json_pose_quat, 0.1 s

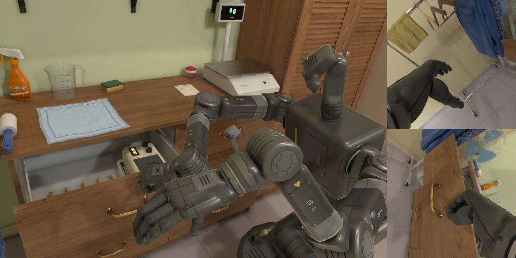R 673 -115 147, -2 -42 -91, 91 -39 16, 0, tips 14 42 124, 22 52 125, 4 50 125, -13 51 122, -24 52 109. L 751 270 408, 33 -4 -94, -94 9 -34, 92, tips 15 7 124, 21 -100 125, 4 -101 125, -12 -101 122, -28 -100 104. Camera 884 604 814, -38 -78 -49, -92 39 9
{"right": {"position": [0.673, -0.115, 0.147], "rotation": [0.173, 0.824, 0.526, -0.124], "gripper": 0.000, "thumb": [0.014, 0.042, 0.124], "index": [0.022, 0.052, 0.125], "middle": [0.004, 0.050, 0.125], "ring": [-0.013, 0.051, 0.122], "little": [-0.024, 0.052, 0.109]}, "left": {"position": [0.751, 0.270, 0.408], "rotation": [0.113, -0.661, 0.731, -0.127], "gripper": 0.092, "thumb": [0.015, 0.007, 0.124], "index": [0.021, -0.100, 0.125], "middle": [0.004, -0.101, 0.125], "ring": [-0.012, -0.101, 0.122], "little": [-0.028, -0.100, 0.104]}}

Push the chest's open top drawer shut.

{"right": {"position": [0.672, -0.170, 0.144], "rotation": [0.224, 0.850, 0.458, -0.133], "thumb": [0.015, 0.044, 0.123], "index": [0.021, 0.049, 0.125], "ring": [-0.013, 0.052, 0.122], "little": [-0.028, 0.053, 0.109]}, "left": {"position": [0.751, 0.270, 0.407], "middle": [0.004, -0.100, 0.125], "ring": [-0.013, -0.102, 0.122]}}
